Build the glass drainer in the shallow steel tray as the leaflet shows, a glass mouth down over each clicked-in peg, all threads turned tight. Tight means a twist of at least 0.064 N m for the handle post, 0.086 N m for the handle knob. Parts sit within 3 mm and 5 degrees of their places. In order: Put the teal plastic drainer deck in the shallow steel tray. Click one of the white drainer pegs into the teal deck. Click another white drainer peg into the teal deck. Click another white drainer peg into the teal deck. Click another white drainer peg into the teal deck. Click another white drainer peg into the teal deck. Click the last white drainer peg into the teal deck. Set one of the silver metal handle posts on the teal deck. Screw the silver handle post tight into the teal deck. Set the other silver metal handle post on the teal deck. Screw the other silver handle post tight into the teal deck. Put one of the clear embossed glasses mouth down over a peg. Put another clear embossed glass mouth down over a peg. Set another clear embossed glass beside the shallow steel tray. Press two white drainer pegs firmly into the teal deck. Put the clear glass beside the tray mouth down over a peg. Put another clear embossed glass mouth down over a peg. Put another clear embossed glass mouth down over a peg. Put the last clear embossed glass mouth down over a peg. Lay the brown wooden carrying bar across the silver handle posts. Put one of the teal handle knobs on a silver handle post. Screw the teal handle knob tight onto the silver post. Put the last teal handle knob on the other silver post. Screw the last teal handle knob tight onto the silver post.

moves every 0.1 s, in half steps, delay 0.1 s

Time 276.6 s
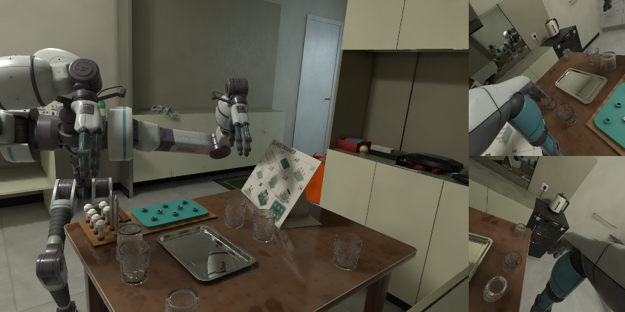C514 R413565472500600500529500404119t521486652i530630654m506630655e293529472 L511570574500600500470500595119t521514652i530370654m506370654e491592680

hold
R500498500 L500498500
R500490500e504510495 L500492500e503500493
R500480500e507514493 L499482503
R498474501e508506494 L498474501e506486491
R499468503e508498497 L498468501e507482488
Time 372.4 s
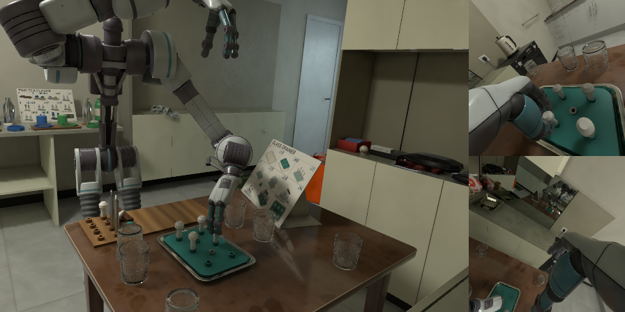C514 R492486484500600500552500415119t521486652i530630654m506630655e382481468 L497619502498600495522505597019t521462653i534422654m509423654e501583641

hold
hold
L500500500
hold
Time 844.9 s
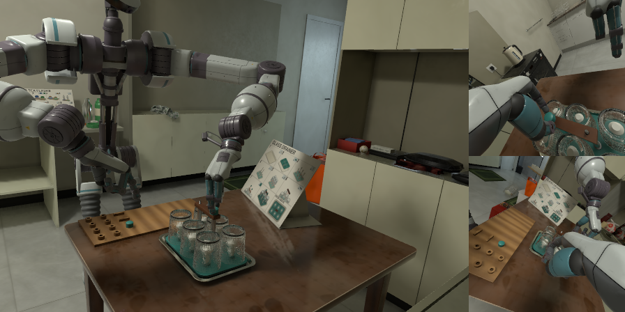C514 R423593475499600499584501554000t544596617i540636650m507550580e294516469 L495595487500600495522504597009t524461653i523420655m509444586e543501614

Lt497492498i502509498
L500502500t496492498i504509498
Lt495492498i506509498
Lt494490499i507510498
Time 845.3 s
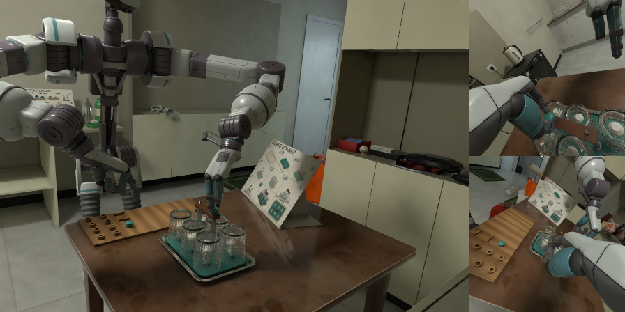C514 R423593475499600499584501554000t544596617i540636650m507550580e294516469 L495595487500600495522504597007t521460653i525420655m509444586e543501614

Lt494489499i506511498
Lt495488499i505512498
Lt497488499i503512498
Lt499489499
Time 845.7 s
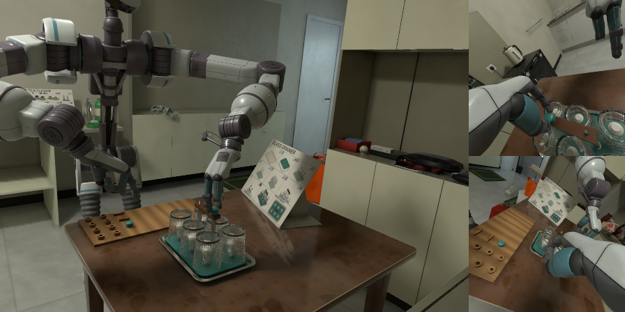C514 R422593475499600499584501554000t544596617i540636650m507550580e294516469 L495595488500600495522504597001t511456654i535425655m509444586e543501614

Lt496498500i503501500
Lt495502500i505498500
Lt496503500i504496500
Lt502506500i499494500
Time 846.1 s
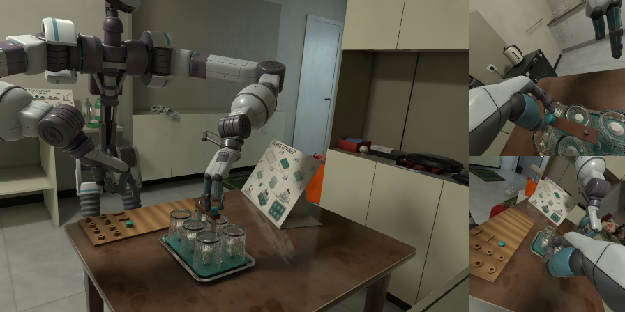C514 R423593475499600499584501554000t544596617i540636650m507550580e294517469 L495595488500600495522504597000t504455654i541427655m509444586e543501614

Lt510509500i490491500
Lt517509500i484492500
Lt517507500i485495500
Lt511500499i492501499
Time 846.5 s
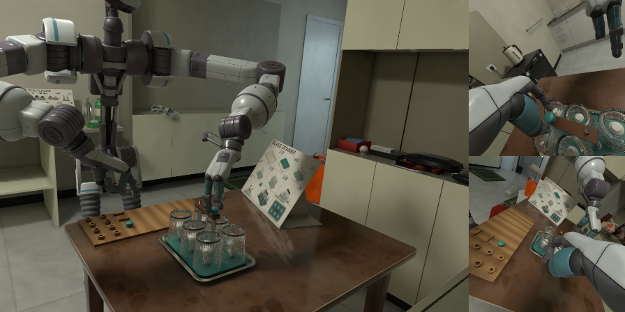C514 R423593475499600499584501554000t544596617i540636650m507550580e294516469 L495595487500600495522504597012t517464654i529417655m509444586e543501614

Lt505494499i498507499
Lt501490498i500511498
Lt498491498i501510498
hold
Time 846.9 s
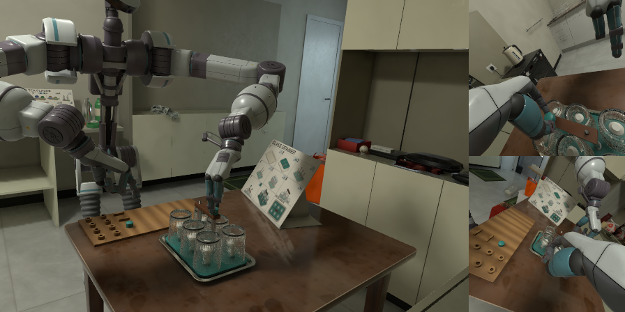C514 R423593475499600499584501554000t544596617i540636650m507550580e294516469 L495595487500600495522504597009t524461653i523420655m509444586e543501614

Lt496492498i503509498
Lt496491498i505509498
Lt494490498i506510498
Lt494489499i506511498
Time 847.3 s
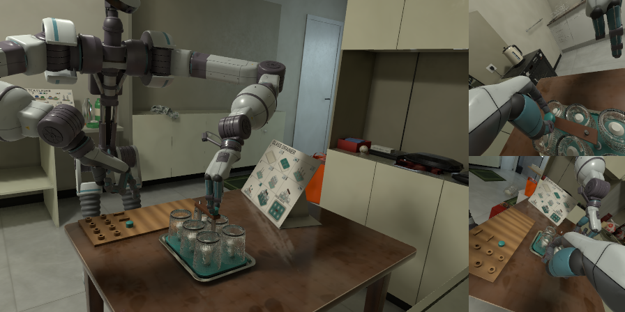C514 R423593475499600499584501554000t544596617i540636650m507550580e294516469 L495595487500600495522504597007t519460653i527421655m509444586e543501614

Lt495488499i506511498
Lt496488499i504512498
Lt498488499i502511498
Lt496497500i503503500
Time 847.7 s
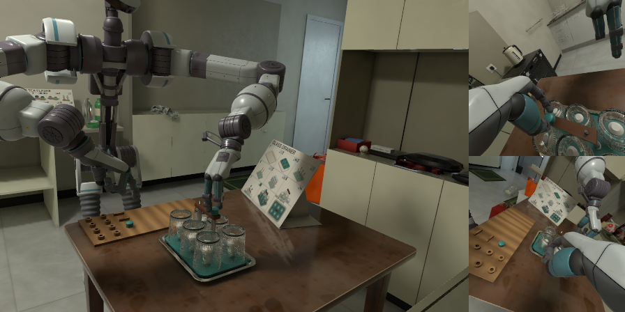C514 R422593475499600499584501554000t544596617i540636650m507550580e294516469 L495595488500600495522504597000t510456654i536426655m509444586e543501614

Lt495500500i504499500
Lt496502500i505498500
Lt499504500i501495500
Lt507508500i494492500
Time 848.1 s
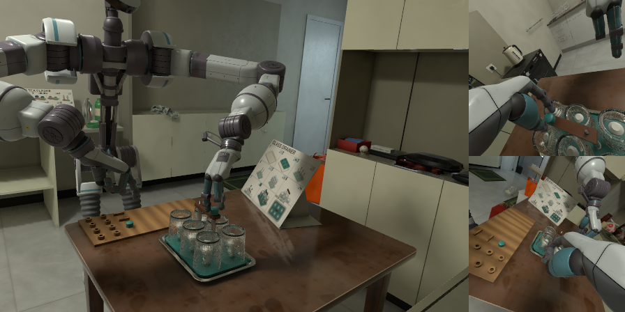C514 R423593475499600499584501554000t544596617i540636650m507550580e294516469 L495595487500600496522504597000t504456654i541426655m509444586e543501614

Lt515510500i486491500
Lt518508500i484493500
Lt513503499i489499499
Lt506496499i495505499
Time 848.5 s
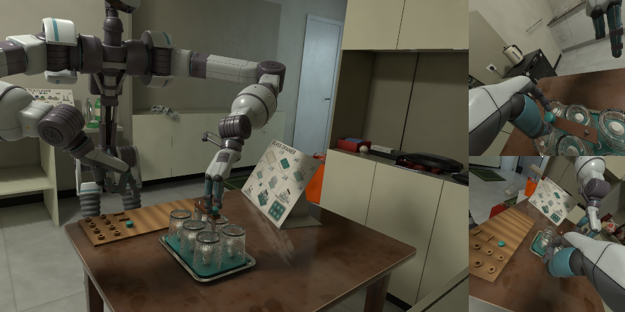C514 R423593475499600499584501554000t544596617i540636650m507550580e294516469 L495595487500600495522504597014t521465654i526416655m509444586e543501614

Lt502491498i499510499
Lt501490498i501510499
Lt498492498
Lt497492499i502508498
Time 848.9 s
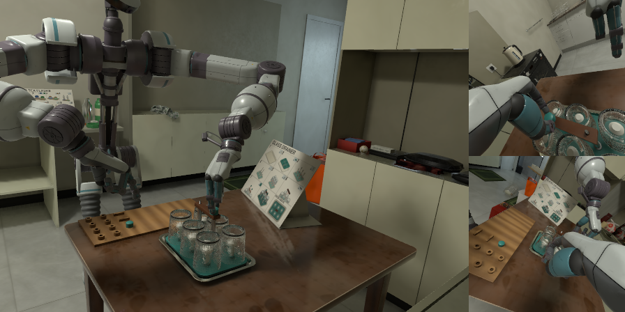C514 R423593475499600499584501554000t544596617i540636650m507550580e294516469 L495595487500600495522504597008t524461653i523421655m509444586e543501614

Lt496492499i504509498
Lt495491499i506509498
Lt494490498i507510498
Lt494489498i506511497
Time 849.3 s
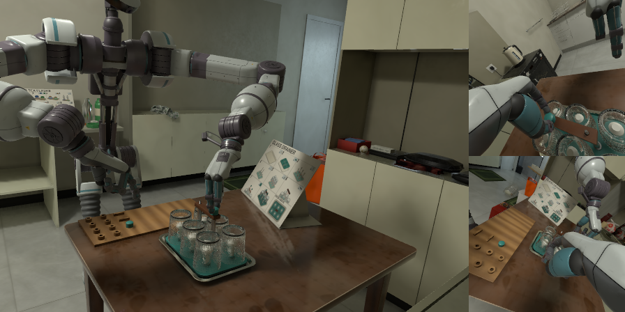C514 R423593475499600499584501554000t544596617i540636650m507550580e294516469 L495595487500600495522504597007t518460654i528421656m509444586e543501614

Lt495488498i504512497
Lt497488499i503512498
Lt499489499
Lt496499500i504501500
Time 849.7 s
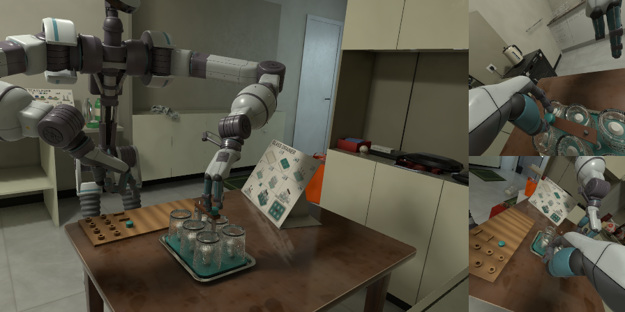C514 R422593475499600499584501554000t544596617i540636650m507550580e294516469 L495595488500600495522504597000t509455653i537427655m509444586e543501614

Lt495502500i505497500
Lt497504500i503495500
Lt503507500i497493500
L500500500t512509500i489491500
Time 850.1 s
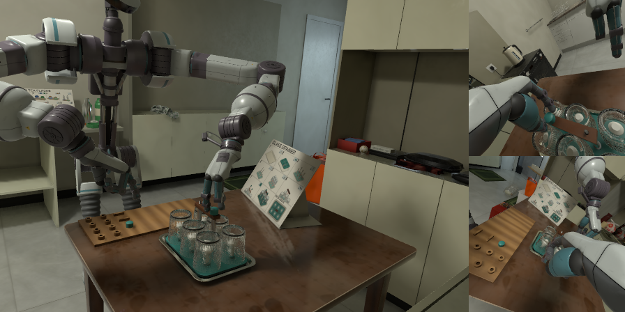C514 R423593475499600499584501554000t544596617i540636650m507550580e294516469 L495595487500600496522504597001t504456654i541425655m509444586e543501614

Lt518509500i484492500
Lt515505500i486496500
R500500500 Lt509499499i492502499
Lt503492499i498508499
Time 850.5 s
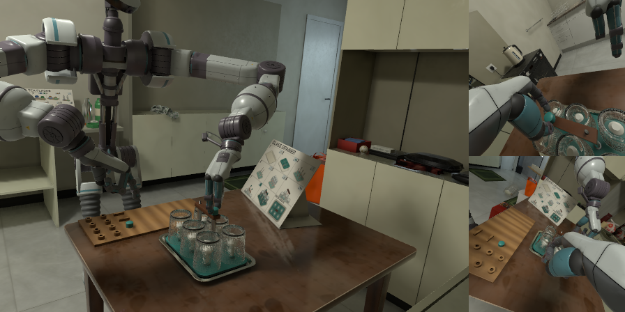C514 R423593475499600499584501554000t544596617i540636650m507550580e294516469 L495595488500600495522504597014t522465654i524416655m509444586e543501614

Lt501489498i501511498
Lt499491499
Lt498492498i502509498
Lt496492498i503509498
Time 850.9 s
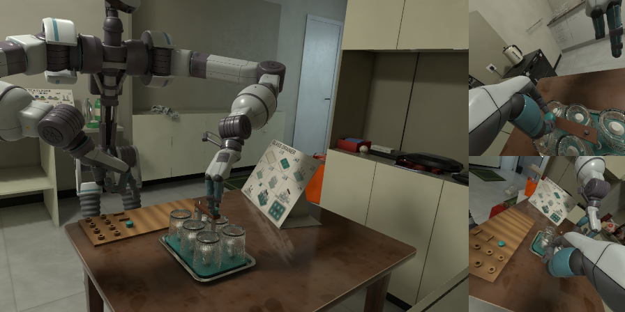C514 R423593475499600499584501554000t544596617i540636650m507550580e294516469 L495595487500600495522504597008t523461653i523420655m509444586e543501614

Lt495492498i505510498
Lt494491498i507510498
Lt494489499i507511498
Lt494488499i505512498
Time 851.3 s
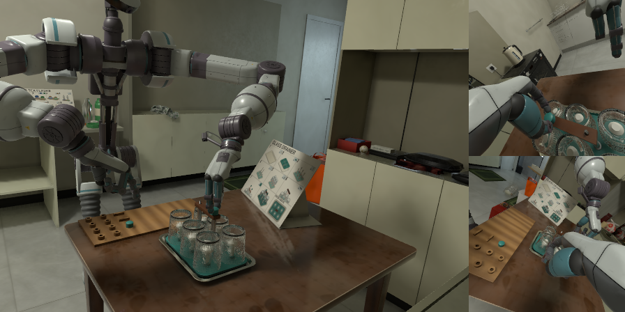C514 R423593475499600499584501554000t544596617i540636650m507550580e294516469 L495595487500600495522504597006t516459653i532422655m509444586e543501614

Lt496487499i504512498
Li502512497
Lt500492499i501509498
Lt497496499i501503499
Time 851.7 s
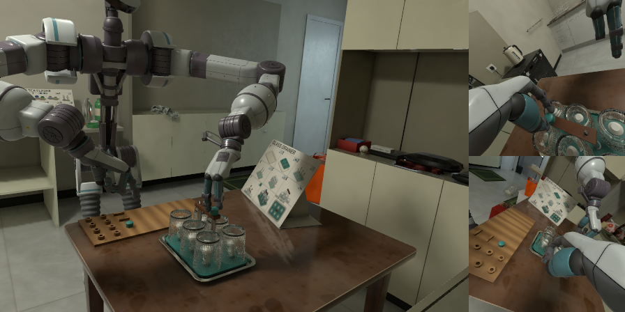C514 R422593475499600499584501554000t544596617i540636650m507550580e294516469 L495595488500600495522504597000t510455654i538428655m509444586e543501614

Lt494500499i504498500
Lt494502499i504496500
Lt500506499i499493500
Lt508509500i491491500
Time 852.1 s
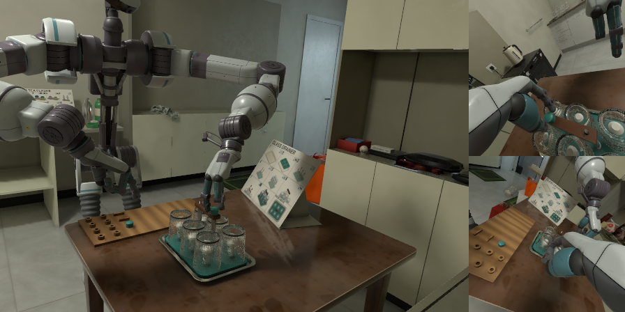C514 R423593475499600499584501554000t544596617i540636650m507550580e294516469 L495595487500600496522504597002t505457653i541425655m509444586e543501614

Lt514509500i485491500
Lt515507500i486494500
Lt499499500i500501500m500500501
Lt502502500i496500500m500501506
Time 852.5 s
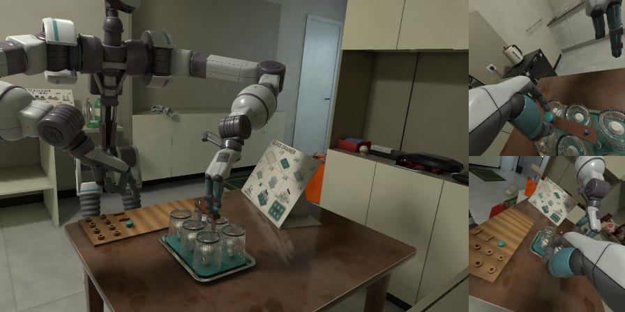C514 R423592475499600499584501554000t544596617i540636650m507550580e294516469 L495595488500600495522504597014t519465653i527416655m509444587e543501614

Lt502502500
Lm500501505
L499502498i498500500
L501502496t501497500i499501500
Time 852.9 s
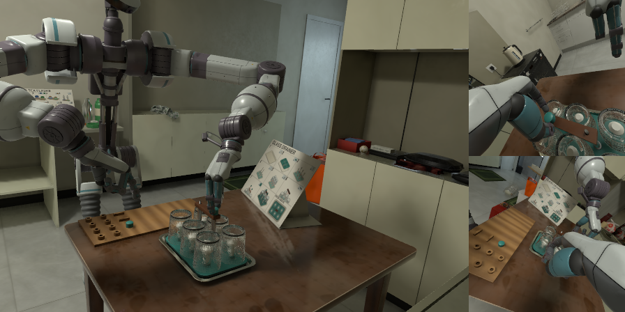C514 R423593475499600499584501554000t544596617i540636650m507550580e294516469 L495595487500600495522504597015t521467653i523416655m509446593e543501614

L501502496t501494500i500505500
Lt500494500i500505500
Lt500498500i500505500
Lt500500499i501505500
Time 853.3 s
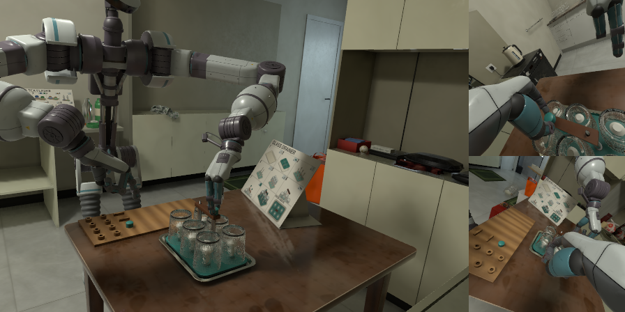C514 R423593475499600499584501554000t544596617i540636650m507550580e294516469 L495595487500600495522504597010t521464654i523421655m509446593e543502614

Lt501491498i501507498m500500499
Lt501483495i502514495m500501496
Lt502476493i503520493
Lm500500496
Lm500500496
Lm500500496
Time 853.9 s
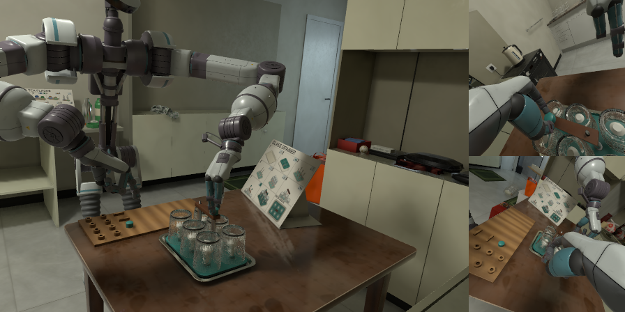C514 R423593475499600499584501554000t544596617i540636650m507550580e294516469 L495595487500600495522504597007t521462653i523422655m509446588e543502614

Lt502479493m500500496
hold
Lm500500496
L500500500500506500500
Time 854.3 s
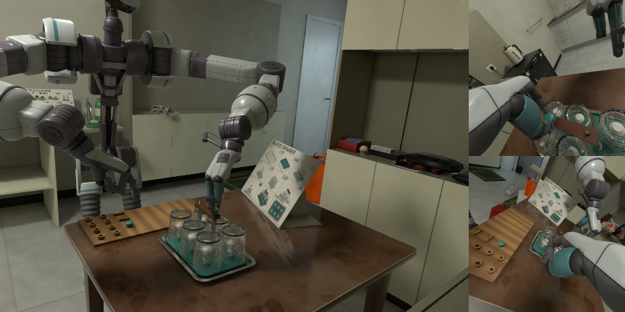C514 R423593475499600499584501554000t544596617i540636650m507550580e294516469 L495595487500600495522504597007t521461653i523422655m509446584e543502614

L500500500500512500500m500500496
L499500498500514500500
L499500498500514500500m500499498
L499500498500516500500
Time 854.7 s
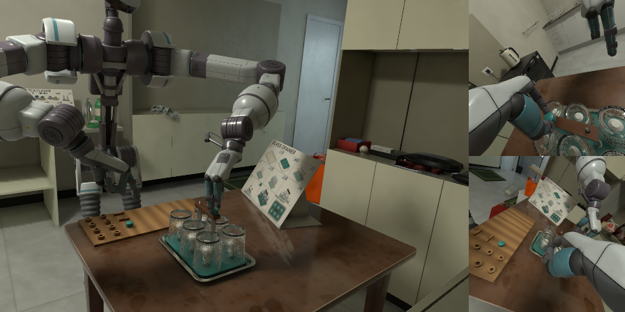C514 R423593475499600499584501554000t544596617i540636650m507550580e294516469 L495596487500600495530504595007t522461653i523422655m509446580e543500613

L499500498500516500500e499486490
L499500498500516500500
L499500498500516500500
L498500501500516500500
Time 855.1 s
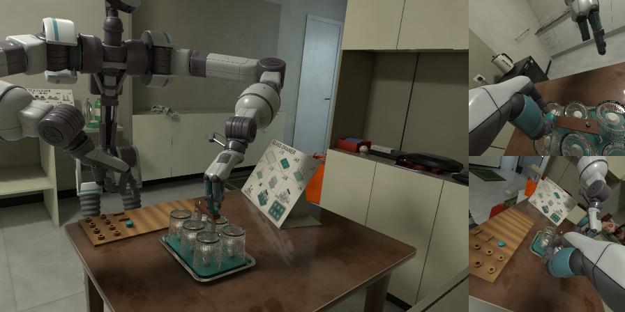C514 R423592475499600499584501554000t544596617i540636650m507550580e294516469 L495595487500600495541504591007t523461653i523422655m509445579e543498611

L497500499500514500500
hold
hold
L497500499501502502500
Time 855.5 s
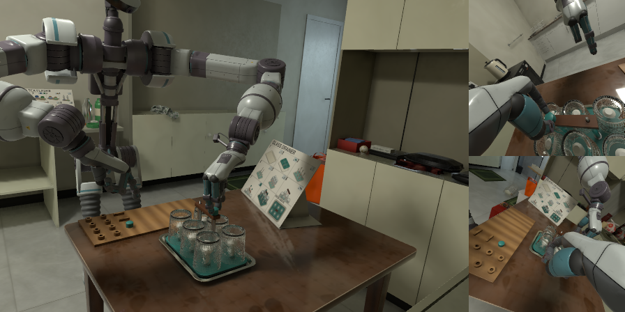C514 R423593475499600499584501554000t544596617i540636650m507550580e294516469 L495595487500600495547504588007t523461653i523422655m509445579e543499611

hold
hold
R478500486 Lt499484495i503515495m500499500
R456500471 L498498501t500495499i501505499
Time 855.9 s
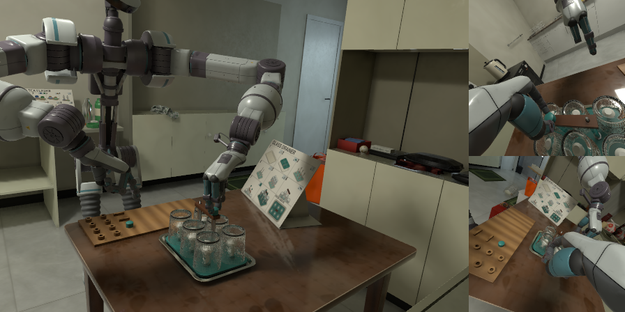C514 R422593475499600499584501554000t544596617i540636650m507550580e292516469 L495596487499600495548505588007t523461653i523422655m509445579e543499611

R439500460 Lt500501500i500499500m500501500
R432500458 L497498499m500501500
R443502465 Lt500501500
R462502475e474488509 L500494500i500499500
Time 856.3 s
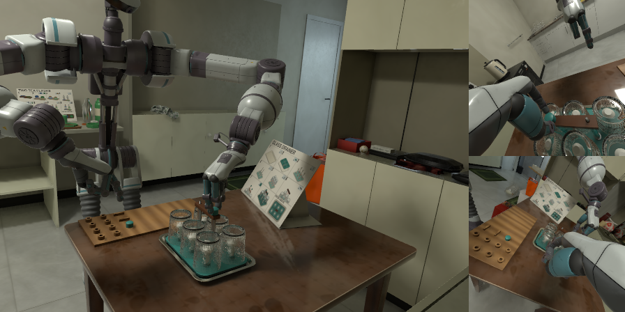C514 R409592466499600499584501554000t544596617i540636650m507550580e282515474 L495595487499600495548505588011t523464654i523421655m509445579e543499611

R483500487 L500476500t500502500i499497500e503480501
L497458503t500506500i499493500m500500504
L481454511t499507500i499493500m500500507
R498500501 L461466522502500499500m500500507
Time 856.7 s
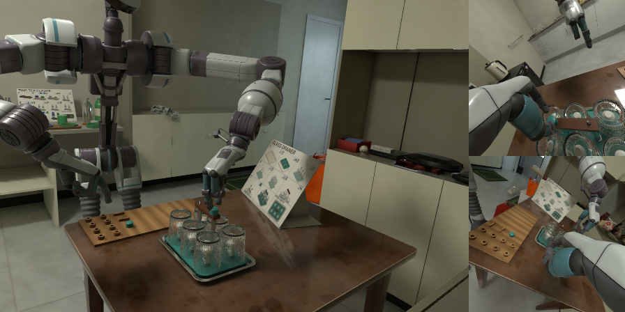C514 R406592464499600499584501554000t544596617i540636650m507550580e281513474 L494589487499600495548505588017t523468654i523416655m509446581e543495613

L437484533t499502500m499500508
L419500541502500499500m499500507
L409514549m500501504e501500502
L407514550502498499500m500500503e500510500
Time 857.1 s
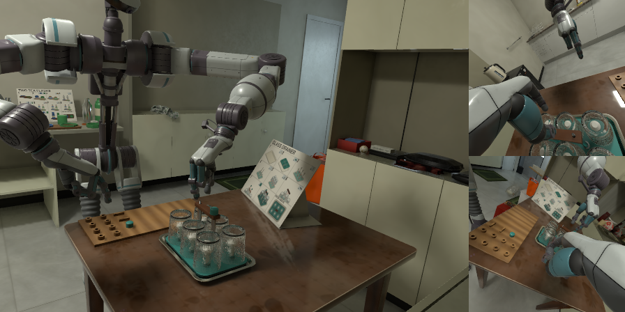C514 R405593464499600499584501554000t544596617i540636650m507550580e281514474 L480587495500600496548503588022t522471654i522412655m508446591e544494614

L407518550
L407526550503500501500
L411534548503500501500
L412540546
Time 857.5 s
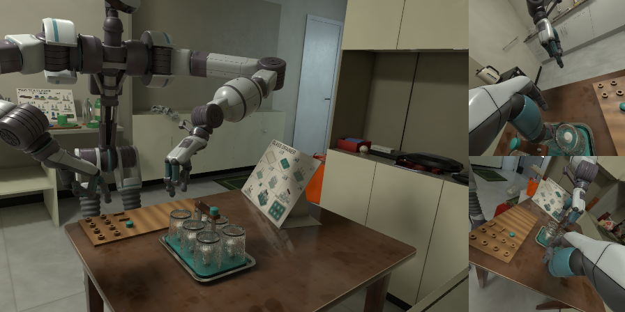C514 R406592464499600499584501554000t544596617i540636650m507550580e281513474 L460591506500600497547502588022t522471654i522412655m508446593e543502613

L414546545502500499500e490556482
L417552546e486560479
R500500500 L418554544
L421560545503500501500
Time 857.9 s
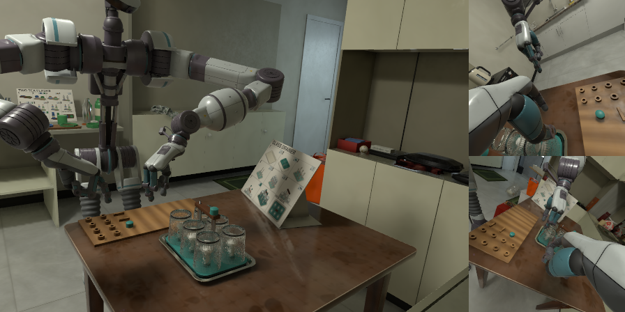C514 R406592464499600499584501554000t544596617i540636650m507550580e281513474 L442601517500600498547501588022t522471654i522412655m508446593e540515609

L424560542
L424560542502498499500e474576480
L433556539
L447550529
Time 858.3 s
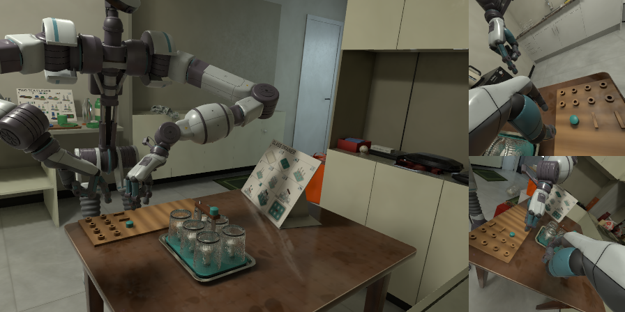C514 R406593464499600499584501554000t544596617i540636650m507550580e281513474 L426614526500600500546500589022t522471654i522412655m508446593e534531605

L467548520
L486542509
L497524503
L500508500
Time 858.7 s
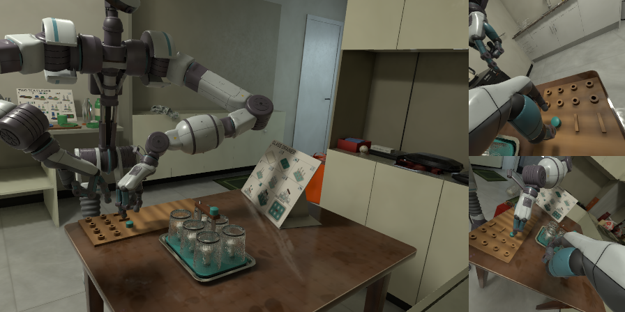C514 R406592464499600499584501554000t544596617i540636650m507550580e281513474 L420623529500600500546500589022t522471654i522412655m508446593e531539605

hold
hold
L498518501497500503500
L498536501493500505500e494522519
